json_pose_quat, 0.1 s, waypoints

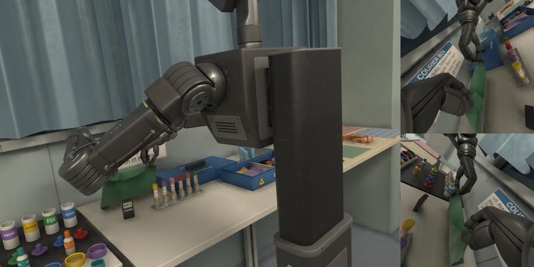R 569 54 152, 9 13 -99, 56 81 16, 0, tips 14 39 101, 18 51 105, 3 51 105, -11 46 102, -23 47 92. L 573 213 154, 9 -13 -99, -53 83 -16, 0, tips 14 -37 102, 17 -49 106, 4 -48 105, -10 -43 102, -24 -44 92. Base. Camera -464 632 473, 76 -63 -19, -65 -75 -10
{"right": {"position": [0.569, 0.054, 0.152], "rotation": [0.025, 0.296, 0.952, 0.077], "gripper": 0.000, "thumb": [0.014, 0.039, 0.101], "index": [0.018, 0.051, 0.105], "middle": [0.003, 0.051, 0.105], "ring": [-0.011, 0.046, 0.102], "little": [-0.023, 0.047, 0.092]}, "left": {"position": [0.573, 0.213, 0.154], "rotation": [0.025, -0.281, 0.956, -0.077], "gripper": 0.000, "thumb": [0.014, -0.037, 0.102], "index": [0.017, -0.049, 0.106], "middle": [0.004, -0.048, 0.105], "ring": [-0.010, -0.043, 0.102], "little": [-0.024, -0.044, 0.092]}, "base": [0.000, 0.000, 0.000]}

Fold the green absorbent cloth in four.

{"right": {"position": [0.574, 0.052, 0.230], "rotation": [0.041, 0.338, 0.934, 0.107], "thumb": [0.015, 0.049, 0.097], "index": [0.017, 0.039, 0.101], "middle": [0.004, 0.046, 0.103], "little": [-0.024, 0.048, 0.092]}, "left": {"position": [0.576, 0.217, 0.231], "rotation": [0.038, -0.329, 0.938, -0.108], "thumb": [0.015, -0.051, 0.096], "index": [0.017, -0.037, 0.102], "middle": [0.004, -0.042, 0.102], "little": [-0.023, -0.044, 0.092]}}
